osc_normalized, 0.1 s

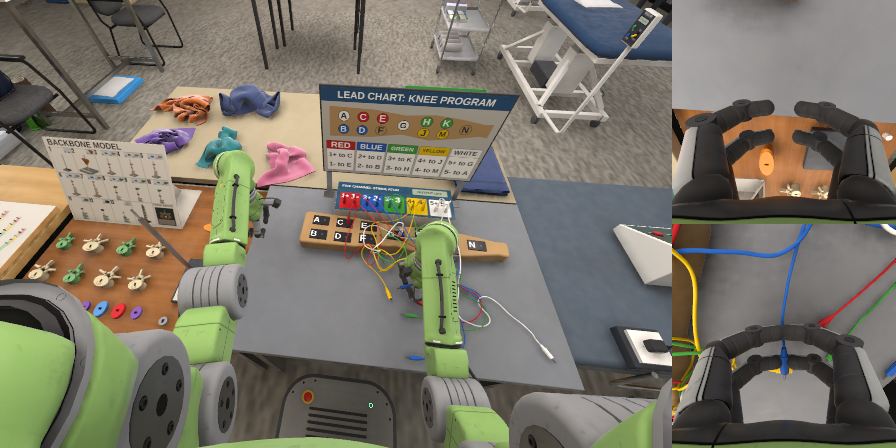R 434 -180 792, 1 -1 -100, -92 -39 0, 0, tips 18 -6 130, 18 5 130, -18 10 129, -18 -10 129. L 551 301 846, 0 0 -100, -100 -6 0, 19, tips 18 17 130, 18 -18 131, -18 -18 131, -18 18 131. Base. Camera 105 8 1543, 57 6 -82, 11 -99 0

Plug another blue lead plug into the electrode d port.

[-0.011, 0.089, 0.005, -0.006, -0.002, 0.001, 1.00, 0.000, 0.000, 0.000, 0.000, 0.000, 0.000, 0.000, 0.000, 0.000, 0.000, 0.000, 0.000, 0.000, 0.000, 0.000, 0.000, 0.000, 0.000, 0.70, 0.000, 0.000, 0.000, 0.000, 0.000, 0.000, 0.000, 0.000, 0.000, 0.000, 0.000, 0.000, 0.000, 0.000, 0.000]
